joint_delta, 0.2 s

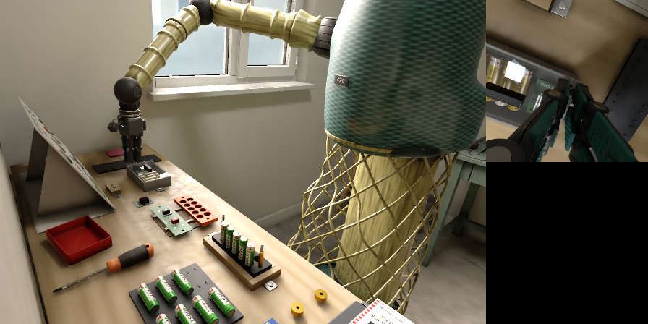R joints 106 44 43 93 -79 -54 -159, 780 -341 69, 1 -1 -100, 34 -94 1, 8. Torso joints 749. Base. Camera 872 729 484, -41 -83 -38, -91 42 6

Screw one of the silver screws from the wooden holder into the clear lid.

R499500499500499502500492 B500500500
